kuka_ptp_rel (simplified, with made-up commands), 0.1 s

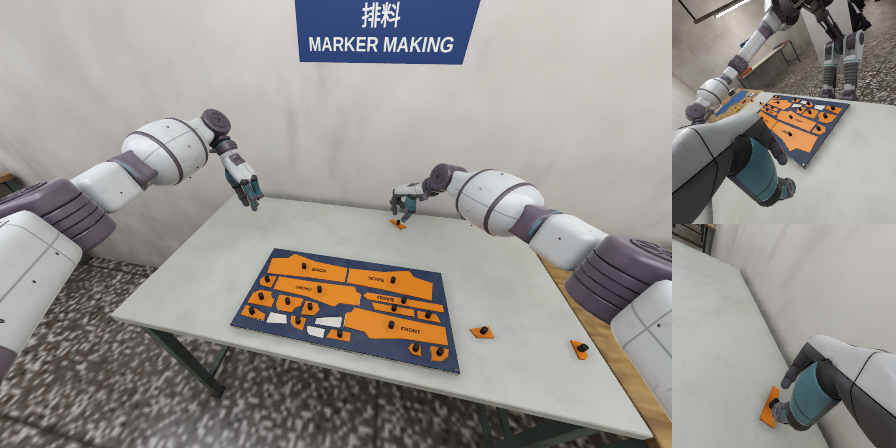R joints 102 23 -80 52 92 -45 -25, 991 -85 55, 6 5 -100, 70 71 8, 13, tips 21 34 154, 23 82 155, 9 54 93. L joints 103 46 -67 53 115 -107 -103, 785 424 175, -4 -6 -100, 43 90 -7, 13, tips 21 -35 154, 23 -81 155, 9 -54 92. Torso joints 437. Base. Camera 220 17 603, 76 15 -63, 20 -98 0

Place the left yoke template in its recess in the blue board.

R: PTP_REL {A1 -0.29, A2 -0.17, A3 0.13, A4 -0.36, A5 0.01, A6 0.15, A7 -0.35}
R: GRIP(12.9)
R: SET_thumb({thumb_x 0.0, thumb_y 1.4, thumb_z 0.0})
L: PTP_REL {A1 0.01, A2 -0.03, A3 -0.01, A4 -0.06, A5 -0.01, A6 -0.01, A7 -0.02}
